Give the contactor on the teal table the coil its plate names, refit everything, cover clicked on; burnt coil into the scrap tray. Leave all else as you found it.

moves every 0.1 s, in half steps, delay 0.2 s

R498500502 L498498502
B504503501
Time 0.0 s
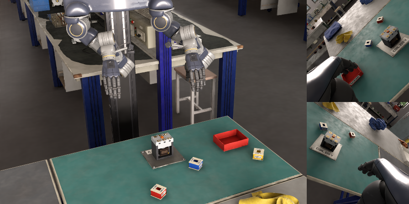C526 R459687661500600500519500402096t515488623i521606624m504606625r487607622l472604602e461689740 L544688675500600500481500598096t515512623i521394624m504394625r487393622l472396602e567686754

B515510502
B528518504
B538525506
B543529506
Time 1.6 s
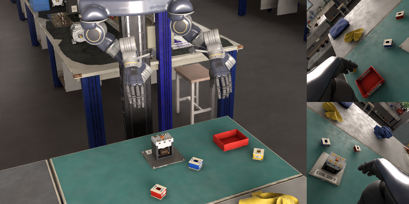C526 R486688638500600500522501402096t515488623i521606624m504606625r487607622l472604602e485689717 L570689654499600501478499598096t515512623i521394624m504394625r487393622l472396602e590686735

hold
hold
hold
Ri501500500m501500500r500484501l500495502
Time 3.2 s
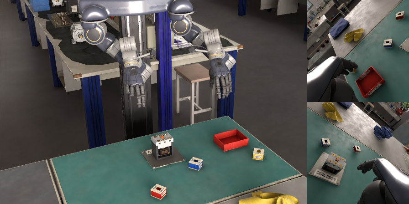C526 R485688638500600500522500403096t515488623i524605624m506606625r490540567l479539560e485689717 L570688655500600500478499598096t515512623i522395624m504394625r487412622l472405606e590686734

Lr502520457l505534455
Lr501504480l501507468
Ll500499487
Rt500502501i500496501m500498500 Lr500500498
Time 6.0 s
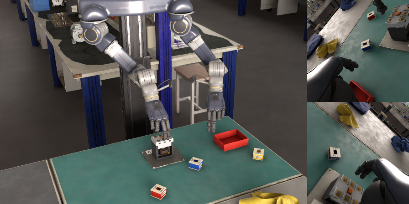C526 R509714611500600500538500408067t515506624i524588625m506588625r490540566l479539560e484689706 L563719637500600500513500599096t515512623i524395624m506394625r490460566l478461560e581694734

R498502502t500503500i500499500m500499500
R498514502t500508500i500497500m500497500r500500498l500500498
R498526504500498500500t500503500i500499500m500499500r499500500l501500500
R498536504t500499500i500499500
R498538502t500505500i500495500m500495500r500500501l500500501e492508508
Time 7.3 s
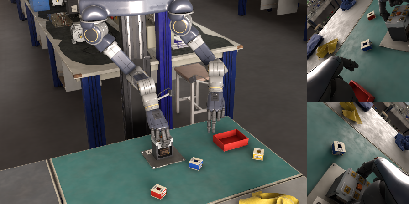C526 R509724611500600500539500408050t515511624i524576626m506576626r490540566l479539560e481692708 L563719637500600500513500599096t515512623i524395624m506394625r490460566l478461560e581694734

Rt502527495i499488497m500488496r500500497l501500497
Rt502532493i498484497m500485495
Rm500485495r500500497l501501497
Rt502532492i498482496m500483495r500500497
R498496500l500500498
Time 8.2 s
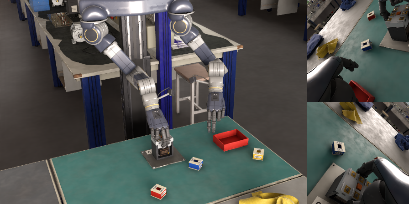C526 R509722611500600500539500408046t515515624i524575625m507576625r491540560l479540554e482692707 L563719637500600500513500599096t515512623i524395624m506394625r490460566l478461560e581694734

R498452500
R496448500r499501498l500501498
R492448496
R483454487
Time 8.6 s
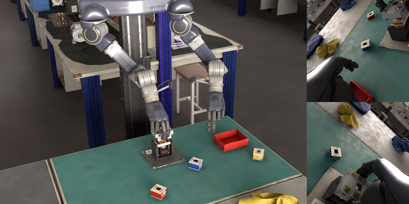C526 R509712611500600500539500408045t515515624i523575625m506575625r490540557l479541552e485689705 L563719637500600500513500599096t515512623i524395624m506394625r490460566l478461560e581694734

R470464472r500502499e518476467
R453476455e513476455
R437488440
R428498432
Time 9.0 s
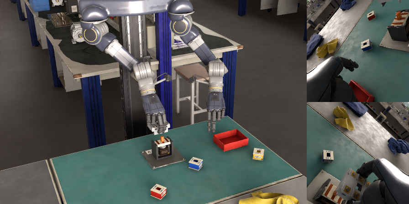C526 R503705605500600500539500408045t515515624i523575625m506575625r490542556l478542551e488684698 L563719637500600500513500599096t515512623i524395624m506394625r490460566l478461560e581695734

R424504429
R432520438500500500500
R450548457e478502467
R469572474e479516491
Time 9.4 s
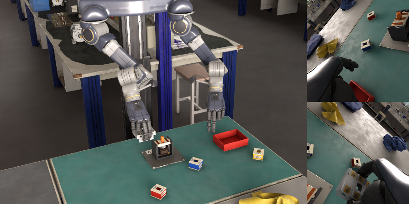C526 R487706590500600501539501408045t515515624i523575625m506575625r490543556l478542551e484681684 L563719637500600500513500599096t515512623i524395624m506394625r490460566l478461560e581695734

R483580487e478524503
R490580495e480524507
R494578498 L498498502
R496572500
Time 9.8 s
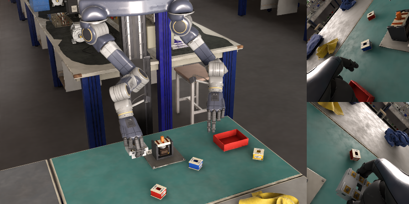C526 R483723586500600501539501408045t515515624i523575625m506575625r490543556l478542551e480685684 L563719637500600500513500599096t515512623i524395624m506394625r490460566l478461560e581695734

R498554502
R498532502
R498512502
hold
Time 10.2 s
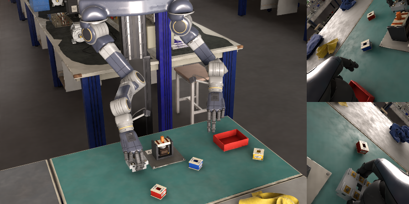C526 R483736585500600500539501408045t515515624i523575625m506575625r490543556l478542551e476689685 L563719637500600500513500599096t515512623i524395624m506394625r490460566l478461560e581695734

hold
R498504502
R498512502
R498516502
R498514502
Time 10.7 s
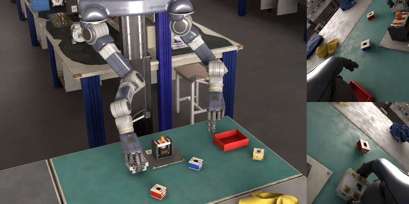C526 R483737586500600500539501408045t515515624i523575625m506575625r490543556l478542551e476690685 L563719637500600500513500599096t515512623i524395624m506394625r490460566l478461560e581695734

R498508502
hold
hold
Rt501517498i500491499m500492498
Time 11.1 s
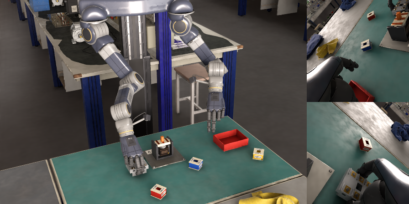C526 R483739586500600500539500408045t515515624i523575625m506575625r490543556l478542551e475690685 L563719637500600500513500599096t515512623i524395624m506394625r490460566l478461560e581695734

Rt500499500i500499500m500499500
Rt500499500i500502500m500501500
Rt500498500i499503500m500503500
Rt500498500i500504500m500504500
Rt500494500i500507500m500508500r500499502l500499501
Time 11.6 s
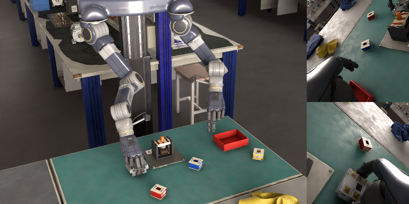C526 R483739586500600500539500408050t515512624i524577625m506577625r490543556l478542551e475690685 L563719637500600500513500599096t515512623i524395624m506394625r490460566l478461560e581695734

Rt500495500r500497503l501497503
Rt500498500r500498506l500498505
Ri500502500r500499504
Rr500500503l500500502
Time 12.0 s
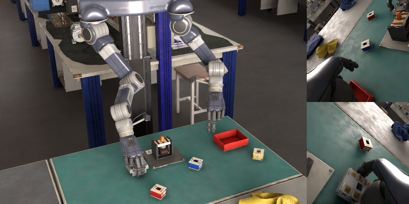C526 R483740586500600500539501408062t515507624i524584625m506584625r490540558l479540553e475690685 L563719637500600500513500599096t515512623i524395624m506394625r490460566l478461560e581695734

R498490502t500501500r500500502l501500502
R498478500r500500502
R500460502r500500502
R500440504r500500502l500500502e518480493
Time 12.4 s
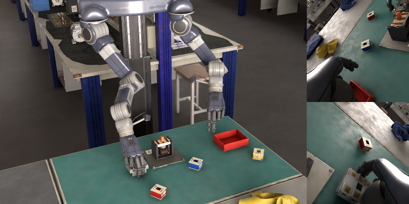C526 R483738586500600500539500408062t515508624i524585625m506585625r490540562l478539557e476690685 L563719637500600500513500599096t515512623i524395624m506394625r490460566l478461560e581695734

R507432512r500500502e524480499
R523434525r500500502l500500502
R538442540t500505500i500495500m500495500
R553450553
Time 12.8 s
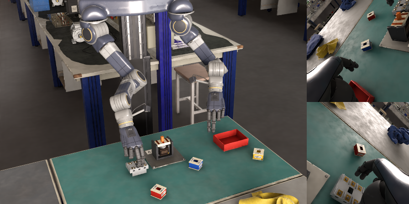C526 R484726587500600500539500408061t515508624i524585625m506585625r490540565l478539559e480687687 L563720637500600500513500599096t515512623i524395624m506394625r490460566l478461560e581695734

R560458562t500505500i500495500m500495500
R562464566i500499500m500499500e521500553
R560470566t500509499i500496499m500495499r500500498l501500499e519498551
R558476562t500502500i500499500m500498500r500500501l501500500e513500547
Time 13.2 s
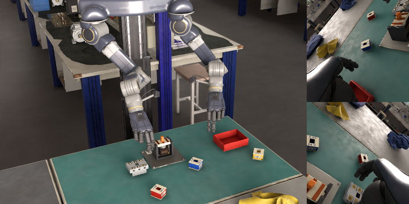C526 R496716599500600500539500408052t515513624i524580625m506580625r490540566l478539560e484687697 L563719637500600500513500599096t515512623i524395624m506394625r490460566l478461560e581695734

R545488547t500507499i500496499m500496499r500500499l500500499e504502536
R526506528500500500500t500497500i500501500m500502500r500500501l500500501e499506524
R509514513
R502508506i500502501
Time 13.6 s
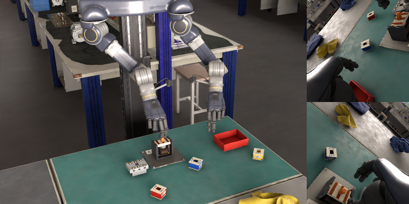C526 R508712610500600500539500408043t515519624i524577625m506577625r490540565l479539559e486688705 L563719637500600500513500599096t515512623i524395624m506394625r490460566l478461560e581694734

hold
hold
hold
R498512502t500503500i500499499m500499500
R498528502500500498500t500507500i500496500m500497500r500500498l500500498
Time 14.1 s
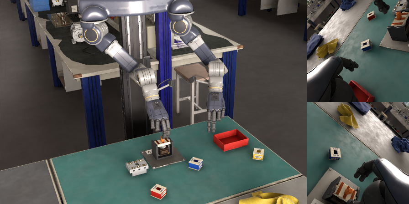C526 R509714611500600500539500408048t515515624i524579626m506579625r490540566l479539560e485688706 L563719637500600500513500599096t515512623i524395624m506394625r490460566l478461560e581695734

R496542502t500502500i500499500m500499500r499500500l500500499
R496548500t500507500i500496500m500497500r500500499l500500499
R498540502t500503500i500495500m500496500r500500501l500500501
R500526502
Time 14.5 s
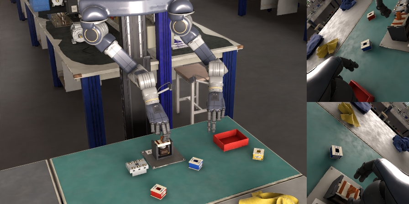C526 R509721611500600500539500408042t515519624i524576625m506577625r490540565l479539559e482691707 L563719637500600500513500599096t515512623i524395624m506394625r490460566l478461560e581695734

R500512502t500498500i500495500m500496500
Ri500495500m500496500
Ri500495500m500496500
Ri500495500m500496500
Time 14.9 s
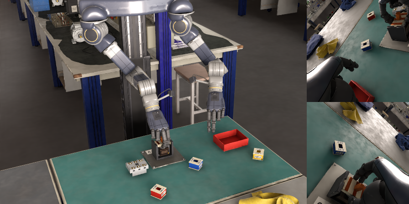C526 R509726611500600500539500408035t515521624i524570625m506572625r490540566l478539560e481693708 L563719637500600500513500599096t515512623i524395624m506394625r490460566l478461560e581695734

R496500502i500499500m500496500
Ri500501500m500496501
Rm500496500
Rt500506499i500496499m500498499
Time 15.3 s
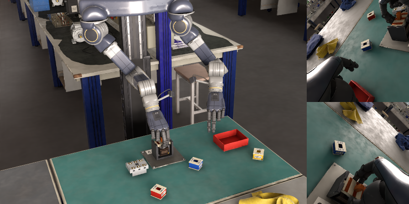C526 R509726611500600500539500408033t515520624i524567626m506568625r490540566l478539560e481693708 L563719637500600500513500599096t515512623i524395624m506394625r490460566l478461560e581695734

Rt501518497i499490498m500493497r500501498l501500498
Rt502528492i498485495m500488494r500500497
R498496502t503530491i498484495m499486494l501500497
R498488502t503531490i498483495m499485494r500500497
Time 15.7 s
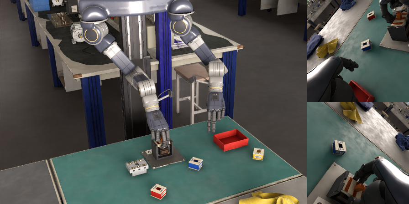C526 R509726611500600500539500408029t515522624i524566625m507566625r490541564l479539558e481693708 L563719637500600500513500599096t515512623i524395624m506394625r490460566l478461560e581695734

R498478502r500500497l501500497
R498468502r500500497e516486497
R496462502r500500497l500500498
R480462501r500500497l500500498
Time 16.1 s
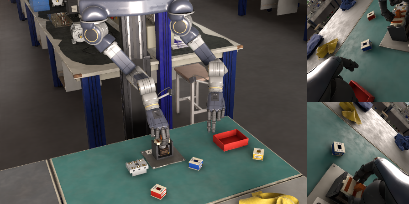C526 R509722611500600500539500408028t515523624i524566626m506566625r490540561l479539555e482691708 L563719637500600500513500599096t515512623i524395624m506394625r490460566l478461560e581695734

R456470501
R430482502r500501498l500501498
R408494501
R396504500e475518490
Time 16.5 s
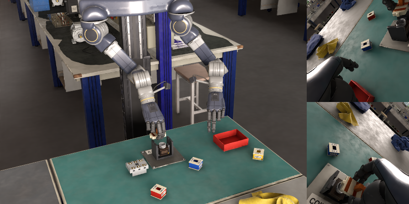C526 R500716611500600500539500408028t515522624i524565626m506566625r491540558l479539553e482692706 L563719637500600500513500599096t515512623i524395624m506394625r490460566l478461560e581695734

R396512500m499486495r499501499l500501499e475518490
R414534501e466522496
R434558502e462526506
R458572502r500502499l500501499
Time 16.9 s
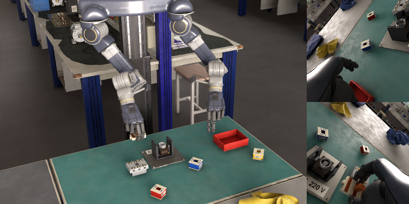C526 R480719611501600500539500408028t515522624i524565626m506566625r490541557l478541551e475696705 L563719637500600500513500599096t515512623i524395624m506394625r490460566l478461560e581695734

R478574501
R490560501
R496540502
R498520502
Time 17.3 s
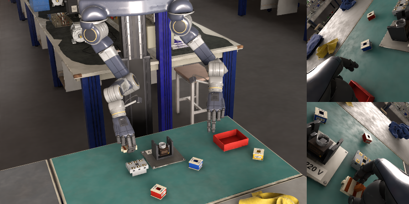C526 R474734611500600500539500408028t515522624i524565626m506566625r490543556l478542551e467701709 L563719637500600500513500599096t515512623i524395624m506394625r490460566l478461560e581695734

hold
hold
hold
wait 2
R500498502
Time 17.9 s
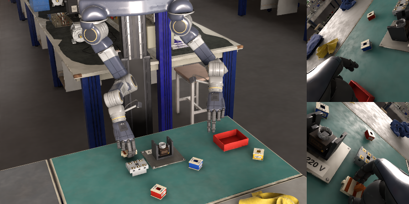C526 R474737611500600500539500408028t515522624i524565626m506566625r490543556l478542551e466702709 L563719637500600500513500599096t515512623i524395624m506394625r490460566l478461560e581695734

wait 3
R500506502
R500514502
R498518502
R498514502
R498508502
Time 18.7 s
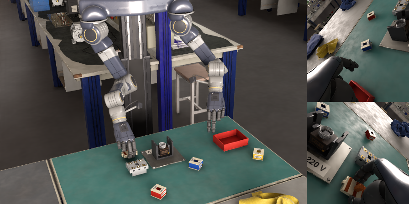C526 R474739611500600500539500408028t515522624i524565626m506566625r490543556l478542551e465702710 L563719637500600500513500599096t515512623i524395624m506394625r490460566l478461560e581695734

hold
hold
Rt502516496i498491497m500493497
Rt499500500i500499500m500499500
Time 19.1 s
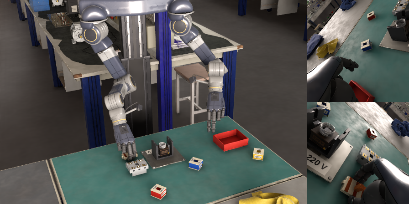C526 R474741611500600500539500408028t515522624i524565626m506566625r490543556l478542551e465703710 L563719637500600500513500599096t515512623i524395624m506394625r490460566l478461560e581695734

Rt500499500i500502500m500501500
Rt500498500i500503500m500503500
R498502502t500497500i500504500m500504500
Rt500494500i500510500m500509500r500499502l500499501
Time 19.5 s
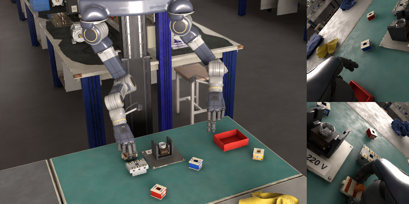C526 R474741611500600500539500408032t515520624i524567626m506567625r490543556l478542551e465703710 L563719637500600500513500599096t515512623i524395624m506394625r490460566l478461560e581695734

Ri500511500r500497503l501498505
Ri500511500m500506500r500499505l500499504
Rt501499500m500503500r500499503l501498504
Rm501503500r500500502l501499504
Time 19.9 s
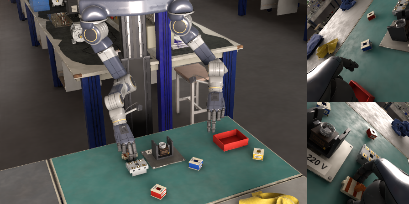C526 R474741611500600500539500408046t514515624i524577625m506575625r490541559l478540554e465703710 L563719637500600500513500599096t515512623i524395624m506394625r490460566l478461560e581695734

R498494502t501499500i500503500m501503500r500501504l501499504
R498482502i500502500r500500504e516492493
R498462500t500502500i499500500m499500500r500499504l500500502
R500442500t500508500i500496500m499496500r500499501l500501500
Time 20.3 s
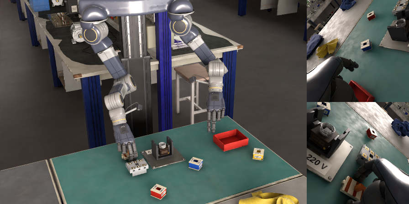C526 R474739611500600500539500408050t515514624i524581625m507578625r490541564l479539559e466702710 L563719637500600500513500599096t515512623i524395624m506394625r490460566l478461560e581695734

R510436503t500502500i500499500m500499500r500499501l500500501
R530438502t500508499i500496500m500496499r500500499l500500499
R552448501t500498500i500498500m500501500r500500501l500500501
R572460502
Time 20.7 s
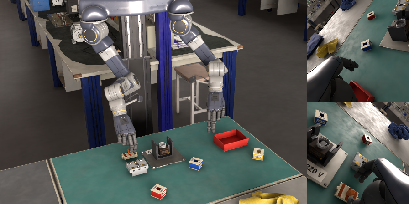C526 R477727611500600500539500408043t515519624i524579625m506576625r490540565l478539559e471699707 L563719637500600500513500599096t515512623i524395624m506394625r490460566l478461560e581695734

R586470503e542470502
R590472503
R586474503
R578482503
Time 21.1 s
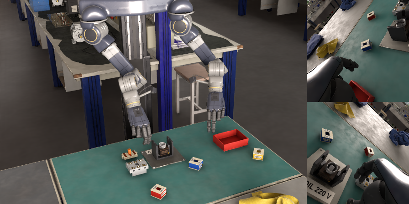C526 R495719611500600500539500408044t515517624i524577625m506577625r490540566l478539560e480693707 L563719637500600500513500599096t515512623i524395624m506394625r490460566l478461560e581694734

R560494502
R534508502
R514512503
R502508502
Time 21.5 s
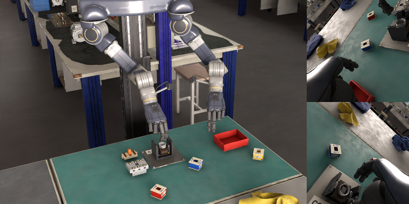C526 R508718611500600500539500408045t515517624i524577625m506577625r490540566l478539560e484690707 L563719637500600500513500599096t515512623i524395624m506394625r490460566l478461560e581694734

R498502502
hold
hold
hold
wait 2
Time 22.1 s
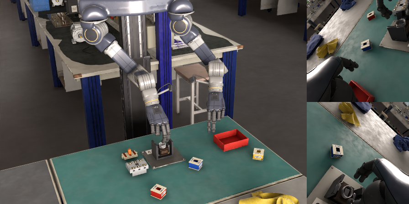C526 R509719612500600500539500408045t515517624i524577625m506577625r490540566l478539560e483690707 L563719637500600500513500599096t515512623i524395624m506394625r490460566l478461560e581694734

R496498500500502500500
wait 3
R498510502t500503500i500499500m500499500
R498522502t500507499i500496499m500497499r500500499l501500498
R498532502t500502500i500499500m500499500r499500500l501500500e494508508
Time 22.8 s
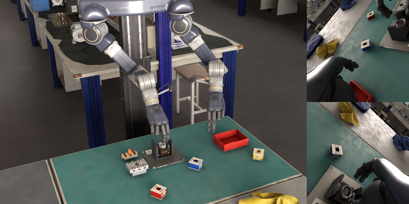C526 R509719611500600500538500408045t515517624i524577625m506577625r490540566l478539560e483691707 L563719637500600500513500599096t515512623i524395624m506394625r490460566l478461560e581694734

R498536502t500506499i500496500m500497500r500500499l500500499e494508508
R500530502t500503501i500497501m500497501r500500501l500500501
R498522502i500496500m500496500
Rt500502500i500495500m500496500
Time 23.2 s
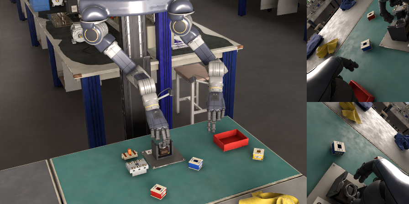C526 R509726611500600500538500408036t515523624i524574625m506574625r490540565l479539559e481692708 L563719637500600500513500599096t515512623i524395624m506394625r490460566l478461560e581695734

Rt500504500i500494500m500495500
Rt500505500
Ri500495500m500501500
R498500502t500503499i500497499m500498499
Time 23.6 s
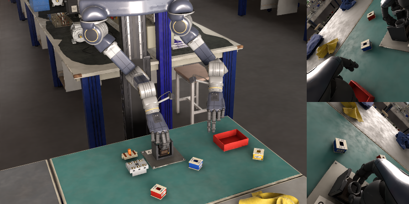C526 R509728611500600500538500408028t515526624i524568626m506570625r490540566l479539560e481693709 L563719637500600500513500599096t515512623i524395624m506394625r490460566l478461560e581695734

Rt501510497i499494498m500495498r500500497l500500498
Rt502518494i499491497m500491497
Rt502518494i498489497m500492497r500500497l501500497
Rt502518495i498488497m500493498r500500497l501501497
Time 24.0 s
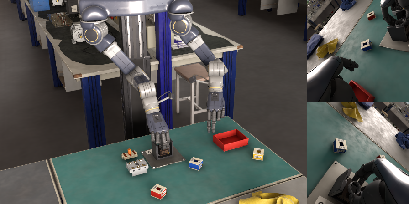C526 R509728611500600500538500408024t515528624i524567625m506567624r490540565l479539559e481693709 L563719637500600500513500599096t515512623i524395624m506394625r490460566l478461560e581695734

Rt501512497i499490498m500496499r500500497
R498498500i499491498r500500497l500500498
R498486500m500497499r500500497l500500498
R498472502l500500498
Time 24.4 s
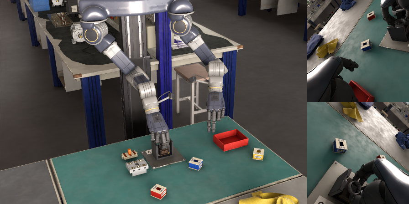C526 R509728611500600500538500408022t515529624i524567626m506565624r490540561l479540556e481693709 L563719637500600500513500599096t515512623i524395624m506394625r490460566l478461560e581695734

R498458502r500501497l500501498
R494452502498498500500
R480456495500494500500t502512497l500501498
R461466488500490500500 L496498500t500496501i500507501m500504500
